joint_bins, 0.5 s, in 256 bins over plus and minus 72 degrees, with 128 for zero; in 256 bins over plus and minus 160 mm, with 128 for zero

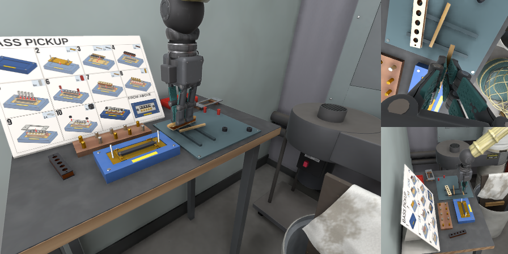R joints 147 9 -13 98 -2 -46 -94, 755 -419 81, 4 -2 -100, -98 19 -4, 6. Torso joints 497. Camera 455 -71 274, 55 -71 -44, -79 -62 1

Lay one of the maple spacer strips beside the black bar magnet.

128 115 136 133 137 138 142 0 128
